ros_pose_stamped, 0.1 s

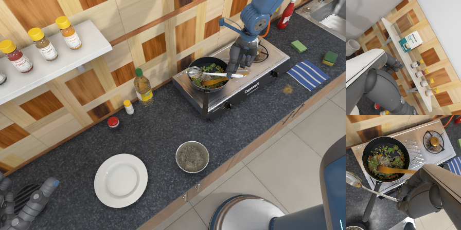R 366 -593 334, 18 56 -81, -20 -78 -59, 0, tips 21 56 176, 33 72 178, 8 75 177, -14 62 79, -31 60 72. L 829 66 676, 2 -100 0, -98 -2 19, 136, tips 21 15 175, 30 -148 177, 6 -149 178, -18 -150 173, -40 -147 146. Camera 471 118 1123, 13 -50 -86, -98 -17 -5
right_pose: {position: {x: 0.3659, y: -0.5934, z: 0.3339}, orientation: {x: -0.943, y: 0.123, z: -0.057, w: 0.305}}
right_gripper: {position: 0.0000}
right_thumb: {thumb_x: 0.0211, thumb_y: 0.0559, thumb_z: 0.1760}
right_index: {index_x: 0.0332, index_y: 0.0724, index_z: 0.1778}
right_middle: {middle_x: 0.0082, middle_y: 0.0748, middle_z: 0.1772}
right_ring: {ring_x: -0.0140, ring_y: 0.0616, ring_z: 0.0793}
right_little: {little_x: -0.0313, little_y: 0.0596, little_z: 0.0722}
left_pose: {position: {x: 0.8291, y: 0.0663, z: 0.6757}, orientation: {x: 0.548, y: -0.444, z: 0.455, w: 0.543}}
left_gripper: {position: 0.1363}
left_thumb: {thumb_x: 0.0213, thumb_y: 0.0154, thumb_z: 0.1753}
left_index: {index_x: 0.0299, index_y: -0.1485, index_z: 0.1770}
left_middle: {middle_x: 0.0056, middle_y: -0.1490, middle_z: 0.1779}
left_ring: {ring_x: -0.0178, ring_y: -0.1499, ring_z: 0.1726}
left_little: {little_x: -0.0399, little_y: -0.1470, little_z: 0.1459}

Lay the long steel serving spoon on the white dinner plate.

right_pose: {position: {x: 0.3906, y: -0.5409, z: 0.3306}, orientation: {x: -0.924, y: 0.132, z: -0.074, w: 0.350}}
right_thumb: {thumb_x: 0.0261, thumb_y: 0.0790, thumb_z: 0.1670}
right_index: {index_x: 0.0289, index_y: 0.0556, index_z: 0.1702}
right_middle: {middle_x: 0.0085, middle_y: 0.0666, middle_z: 0.1732}
right_ring: {ring_x: -0.0142, ring_y: 0.0619, ring_z: 0.0790}
right_little: {little_x: -0.0308, little_y: 0.0596, little_z: 0.0722}
left_pose: {position: {x: 0.8290, y: 0.0662, z: 0.6759}, orientation: {x: 0.548, y: -0.444, z: 0.456, w: 0.543}}
